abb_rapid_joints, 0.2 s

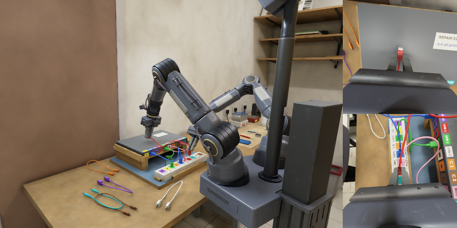R joints 8 55 39 105 -26 34 -62, 401 70 114, -14 57 -81, 97 25 0, 9. L joints 6 39 12 85 -43 49 41, 590 234 159, 25 7 -97, 25 -97 -1, 15. Torso joints 586. Base. Camera -485 773 543, 82 -53 -21, -54 -84 2
T_ROB_R: MoveAbsJ [8.2,54.5,39.1,104.8,-26.0,34.1,-62.4], vmax, fine, tool0;
T_ROB_R: g_MoveTo 8.6;
T_ROB_L: MoveAbsJ [6.0,39.4,11.8,85.0,-43.2,49.5,40.8], vmax, fine, tool0;
T_ROB_L: g_MoveTo 14.7;
Set_torso [586.0];
Set_base [0.0,0.0,0.0];

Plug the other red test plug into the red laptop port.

T_ROB_R: MoveAbsJ [8.3,55.0,38.8,104.6,-26.2,34.0,-62.6], vmax, fine, tool0;
T_ROB_R: g_MoveTo 0.0;
T_ROB_L: MoveAbsJ [5.9,39.4,11.8,85.0,-43.1,49.5,40.8], vmax, fine, tool0;
T_ROB_L: g_MoveTo 0.0;
Set_base [0.3,0.0,0.0];
